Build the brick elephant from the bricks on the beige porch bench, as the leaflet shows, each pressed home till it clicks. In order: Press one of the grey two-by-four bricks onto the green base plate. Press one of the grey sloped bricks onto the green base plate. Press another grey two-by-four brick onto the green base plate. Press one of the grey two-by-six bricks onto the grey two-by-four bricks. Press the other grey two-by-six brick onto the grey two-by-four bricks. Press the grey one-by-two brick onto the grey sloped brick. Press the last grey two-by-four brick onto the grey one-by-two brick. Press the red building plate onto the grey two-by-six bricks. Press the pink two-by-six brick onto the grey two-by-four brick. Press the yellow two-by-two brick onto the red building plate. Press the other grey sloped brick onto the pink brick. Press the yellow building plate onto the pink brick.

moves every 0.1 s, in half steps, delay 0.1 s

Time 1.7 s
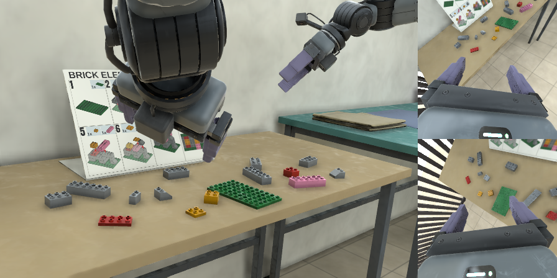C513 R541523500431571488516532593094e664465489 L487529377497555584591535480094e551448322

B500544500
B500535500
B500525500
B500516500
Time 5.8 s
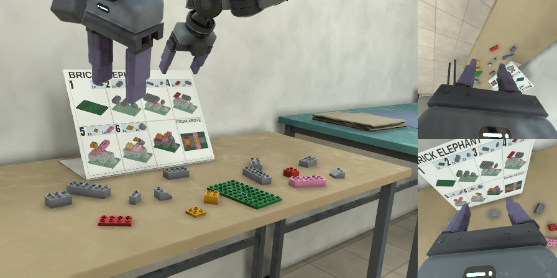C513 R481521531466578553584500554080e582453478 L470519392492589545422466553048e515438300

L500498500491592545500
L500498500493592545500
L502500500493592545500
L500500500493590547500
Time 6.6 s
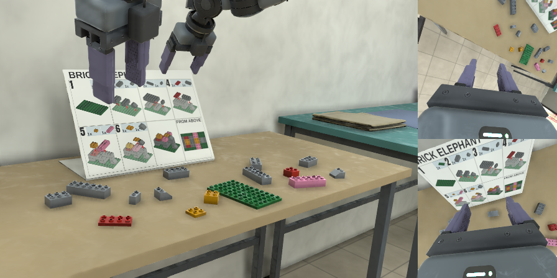C513 R481521531466578553584500554080e582453478 L470519392492589545570473566048e495420297

L500500500491592547500
L500500500493566533500
L500500500498530514500
hold
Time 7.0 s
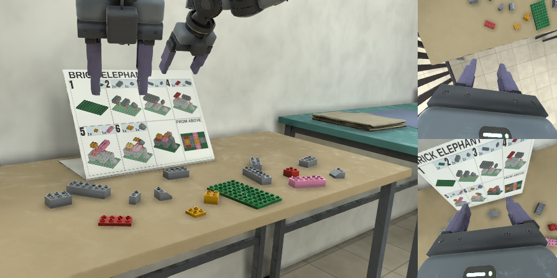C513 R481521531466578553584500554080e582453478 L470519392492589544598499520048e488415299

hold
hold
R500502500 L500502500
R500510500e499512496 L500510500e504514499
R500520500e499524496 L500520500e505524497
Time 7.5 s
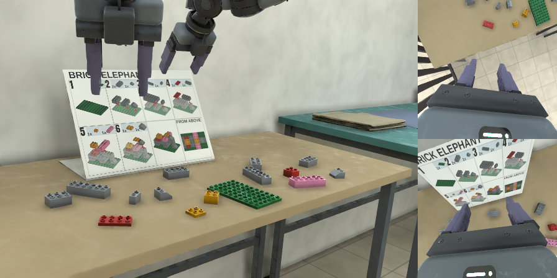C513 R481522531466578553584500554080e582453478 L470519392493589545598500517048e488414299

R500530498e500534498 L500528500e502530498
R498536500e500538500 L500538500e500536500
R500546500e498540500 L500546500e500544500
R500554500e494538497 L500554500e502550502
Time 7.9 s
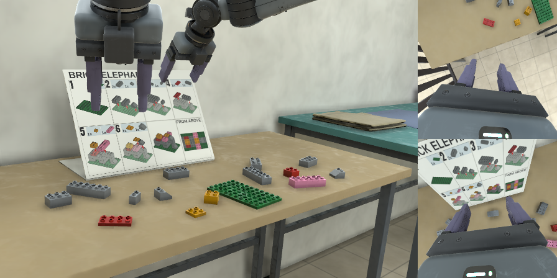C513 R481529531466578553584500554080e582462477 L470527392493589545598500517048e488424299

R500548500e496538499 L500548500e502546502
R500540500e500540500 L500540500e500540500
R500538500e502540500 L500538500e500538500
R500538500e500540500 L500538500e500538500
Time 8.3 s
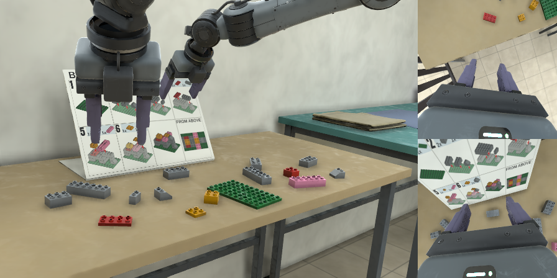C513 R481539531467578553584500554080e581468477 L470536392492589545598500517048e489431299

R500540500e500540500 L500540500e500540500
R500538500e500540500 L500538500e500540500
R500536500e502540500 L500536500e500538500
R500540500e500540500 L500540500e500540500
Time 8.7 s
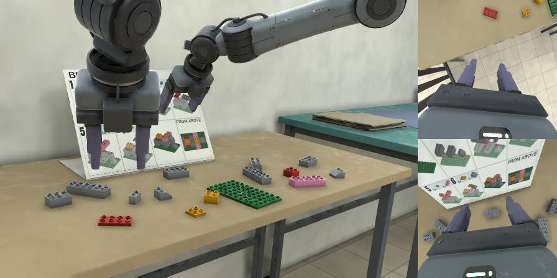C513 R481548531466578553584500554080e582479477 L470545392493589545598500517048e489442299

R500540500e500540500 L500540500e500540500
R500540500e500540500 L500540500e500540500
R500538500e502540502 L500538500e500538500
R500540500e500540500 L500538500e500538500
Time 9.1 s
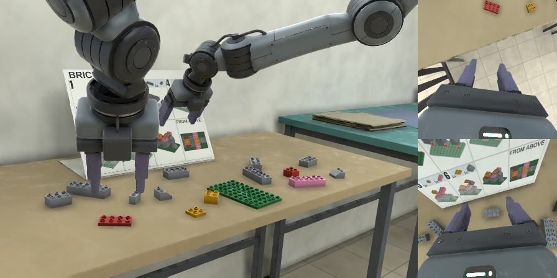C513 R481557531467578553584500554080e582488477 L470554392493589545598500517048e489451299

R500540500e500540500 L500540500e500540500
R498540500e500540500 L500540500e500540500
R500540500e500542500 L500540500e500540500
R500538500e502542500 L500540500e500540500
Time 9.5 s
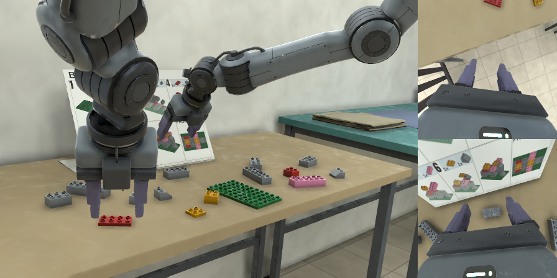C513 R481566531466578553584500554080e581497477 L470563392493589545598500517048e489460299

R500542500e500540500 L500542500e500542500
R500542500e500540500 L500542500e500542500
R500538500e502542500 L500538502e500538500
R500530500e504542501 L500530500e498532498
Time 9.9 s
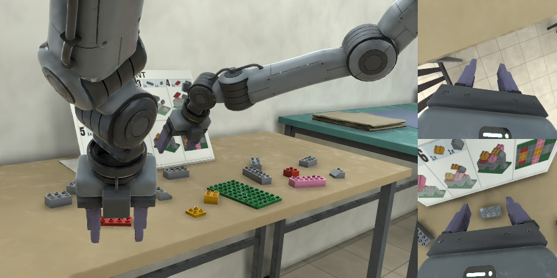C513 R481575531466578553584500554080e582506477 L470572392492589545598500517048e489469299

R500522500e506536503 L500522500e498524498
R500512500e504520503 L500512500
hold
hold
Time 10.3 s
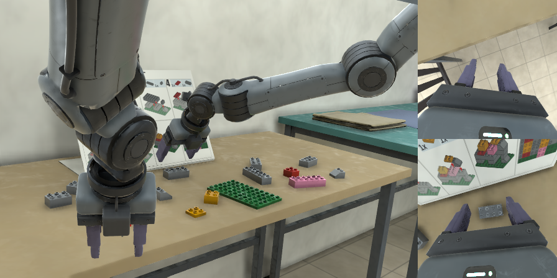C513 R481579531466578553584500554080e582511477 L470576392493589545598500517048e488472299

hold
hold
R502516500
R504532501
R504540501
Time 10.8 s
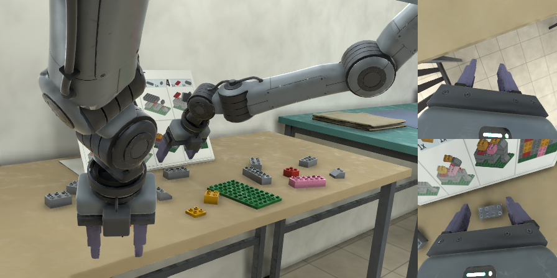C513 R481581531467578553584500554080e581510477 L470576392492589545598500517048e488472299

R502538500
R500530500
R500518498
hold
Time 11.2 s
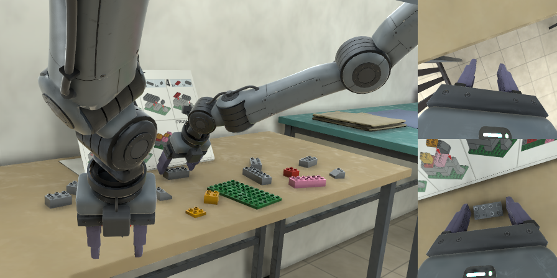C513 R481588531466578553584500554080e578508475 L470576392492589545598500517048e488472299

hold
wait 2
R500500500500500500460
R500500500500500500460
R500502500500500500460
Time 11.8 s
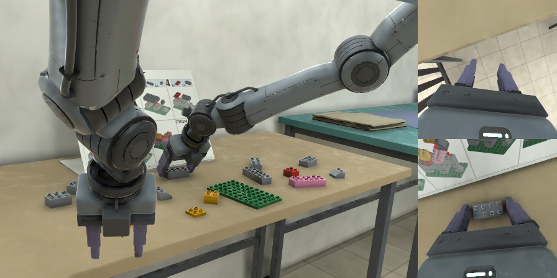C513 R482589531466578553584500554080e578508475 L470576392493589545598500517048e488472299

hold
R500500500500500500460
R500498500500500500490
R500498500500500500490 L500500502
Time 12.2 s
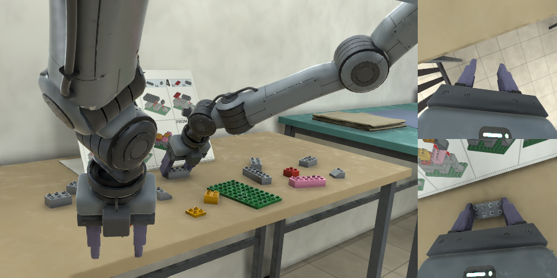C513 R482589531466578553584500554062e578508475 L470576392492589545598500517048e488472299

R502486498500500500490 L501500518502506500500
R507472495500498500500 L504498537502514500500
R526468486500496500500 L505496559504520501500
R547472473500494500500 L506496578504526501500
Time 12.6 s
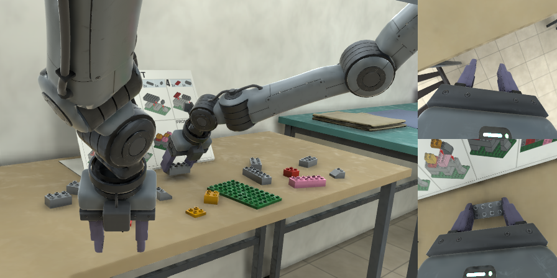C513 R484584529466578552584500555062e585513477 L471576400496588547600500508048e485476303

R565480458500490500500e599548501 L510498593506532501500
R573484451500488500500e604542498 L511498601506534499500
R575490449500490500500e599532499 L512496603506534499500
R576494451500490500500e595524499 L510494605506536499500
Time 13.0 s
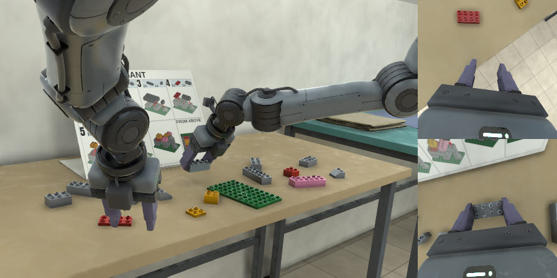C513 R499580519462578550579500561062e608522477 L473575421508586550599500483048e480491317

R574498451500488500500e593516498 L508496603506536499500
R574502451500488500500e589508500 L508498604506536499500
R572506453500490500500e581504499 L510498605507536497500
R565510458500490500500 L508498604507536497500
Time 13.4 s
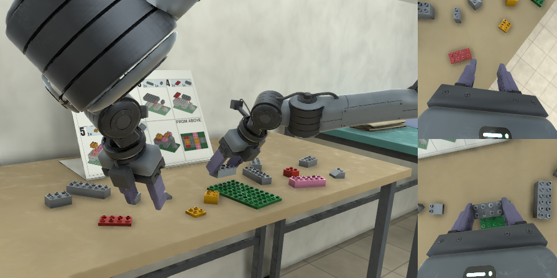C513 R515580508458578546574500567062e627524477 L476575444524583550590500457048e476503339

R550516465500492500500 L506500602505534497500
R536518475 L508500603505534497500
R520516487500498500500 L508500603505536497500
R507512495 L509504601505536497500e480478639
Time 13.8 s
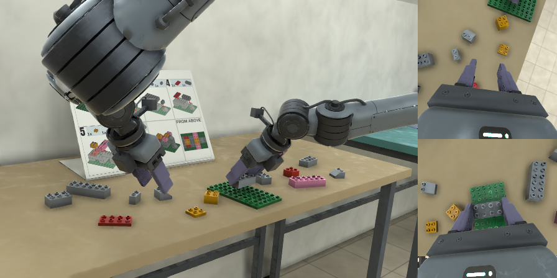C513 R524583502456578545571500570062e636523477 L478575466539581544575500434048e472506367

L508506594505532495500e478456638
R500502500 L505508586503528496500e485440637
L505510570502524498500e491434624
L502514551502518498500e500440601
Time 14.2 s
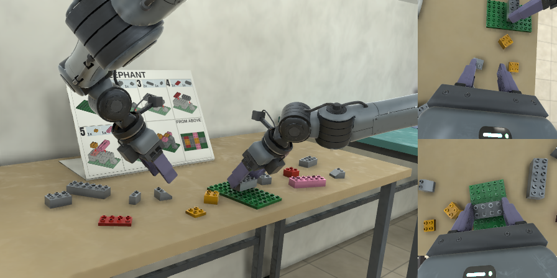C513 R524584502456578545571500570062e636523477 L480577486551578536558500419048e469494397

L496514528500510500500e510462568
L496510512500504500500e509482536
hold
hold
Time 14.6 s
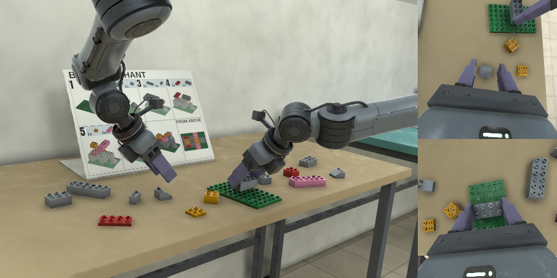C513 R524584502456578545571500571062e636523477 L479579489553577534554500416048e470488407

L500502500
hold
hold
R502506500
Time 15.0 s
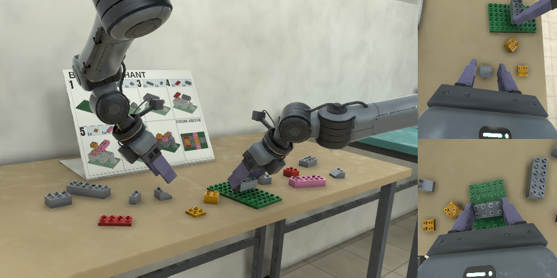C513 R524584502456578545571500570062e636523477 L479579490553578534554500416048e470488407

R502512502
R502512500
R500510500
hold
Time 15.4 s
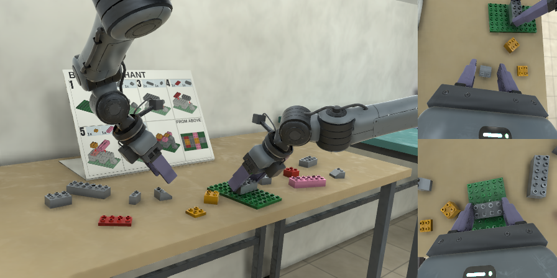C513 R525586503456578545571500570062e636524477 L479579490553578534554500416048e471488407

hold
R500508500 L504510501
R502516498 L506520503500502500500
R504522499 L506518503
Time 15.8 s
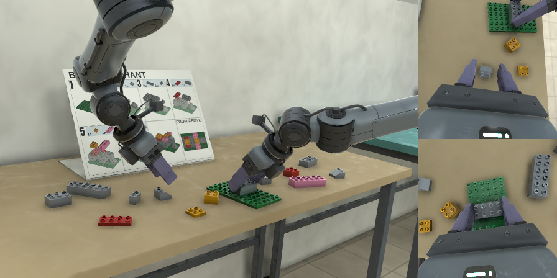C513 R524587503455577545571500570062e636524477 L480581490553578534554500416048e471489407

R505526497498500498500 L502514500
R505526497 L499528496e510500516
R505526497 L500540498e522502528
L500532500e523504524
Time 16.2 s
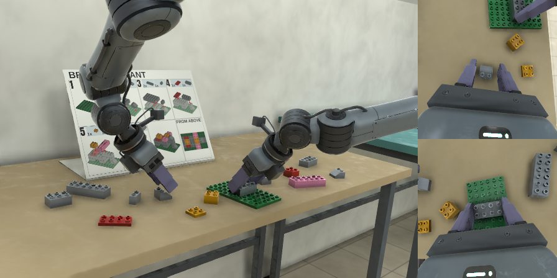C513 R524587503455577545571500570062e636524476 L480587490553577534554500416048e476489413

R505524497 L500518498
R504514499
R502506498
R502504498
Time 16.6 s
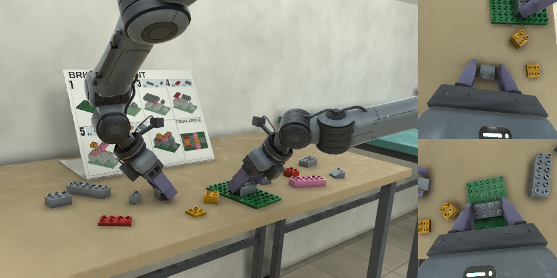C513 R524587503455577545571500570062e636524477 L480589490553578534554500416048e477490415

hold
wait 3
L502502498
hold
hold
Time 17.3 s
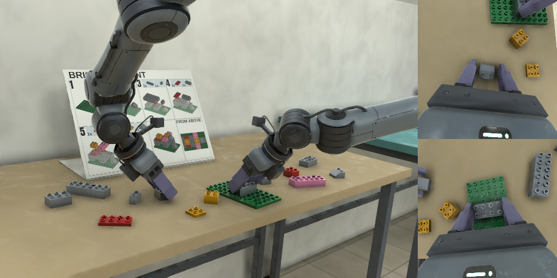C513 R524587503455578545571500570062e636524477 L480589490553578534554500416048e477490414

hold
R502504498498500498517 L500502498500500500460
L500502498500500500460
L500500500500500500460
L502500500
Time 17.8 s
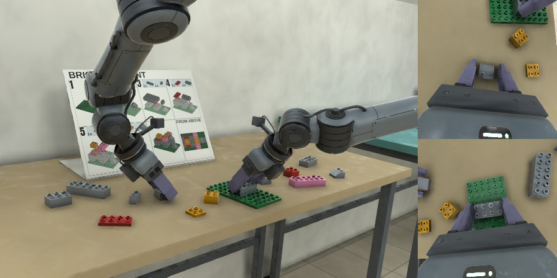C513 R524588502456578544571500570078e636524477 L480590490553578534554500416048e477490415

R500500500500500500500 L502500500
L500500500500500500466
hold
hold
R500490502 L502492500
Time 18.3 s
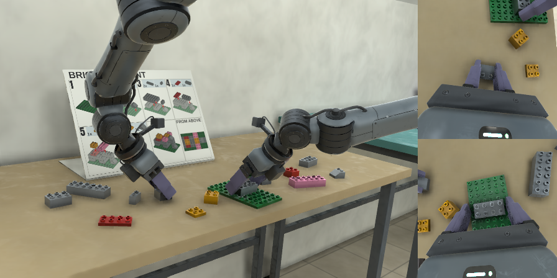C513 R524588502456578544571500570079e636524477 L480590490553578534554500416030e477490414

R500472502e504500499 L504478503500496500500
R506458511 L505472505500488500500e453490448
R520454525 L513476510500478500500e455496440
R539460551500498500500 L522482516500470500500e469508438
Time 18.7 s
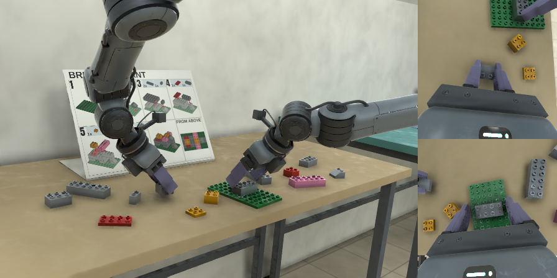C513 R525581504456578544571500570079e639523477 L481585491551578537559500419030e469488405

R555472573 L527486520500466498500
R564484585498496498500 L525488520502464500500
R563490589e549488498 L523490520502462500500
R565492589500496500500e542488501 L521492520500462500500
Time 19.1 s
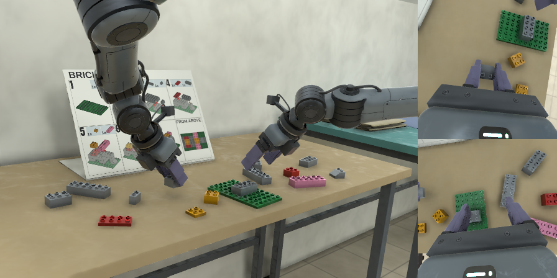C513 R538575520456579543569500572079e651520478 L487582495539578549578500437030e467493394

R565494587500496500500e537484510 L523494520500462500500
R565496589e529478519 L523494520502462500500
R565500587498498500500e525476522 L524496518502462500500
R563500587498496500500e522476526 L524498518500462500500
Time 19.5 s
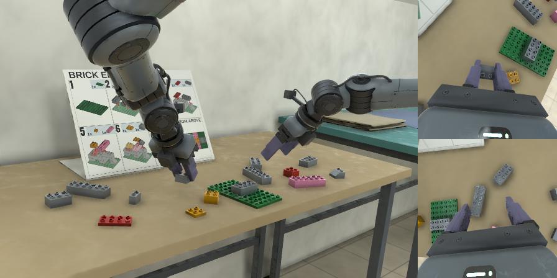C513 R552574540455579542568500573079e658515481 L492581499523577559593500462030e469498389

R565500587e517476531 L525498520500464500500
R565502589500498498500e515474533 L525496520500464500500
R563504589500496498500e509474534 L524498518500462500500
R562506585e505476533 L522500518500462500500
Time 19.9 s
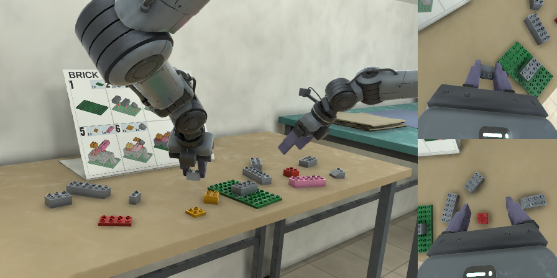C513 R566575559454579540566500575079e661510488 L497580503506578563599500490030e475504389

R560508580498498500500e499478530 L524500518500462500500
R550512567498498500500 L526500516500462502500
R538514553500498498500 L524500518502462502500
R525516534 L524502516500462500500
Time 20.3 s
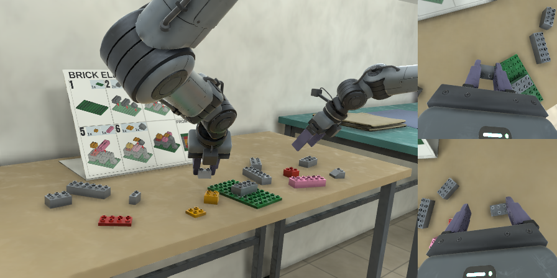C513 R578577575454580539565500576079e661506494 L502580507488578562598500519030e483509393

R513512518 L522502516500462500500
R507508507500500500500 L522504516500464502500
R502504502 L524504516500464502500
L524506516500464500500
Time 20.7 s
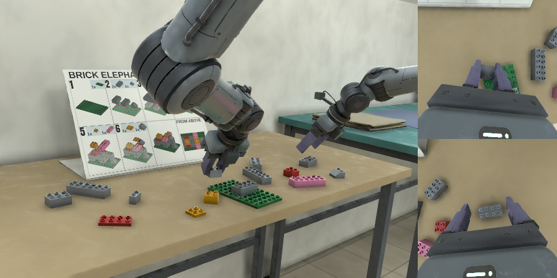C513 R581579579454580538564500577079e660505495 L507581510471578556589500546030e492512400

L522508514500466500500
L519510511500470500500
R500500500 L517510511500476500500
L511510506500484500500
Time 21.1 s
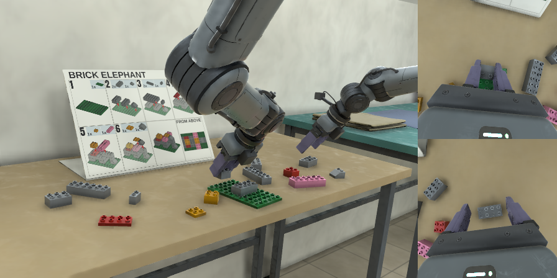C513 R581579579454580539564500577079e660505495 L511582513460578548577500564030e500512407

L506510503500490502500
L502508500
hold
hold
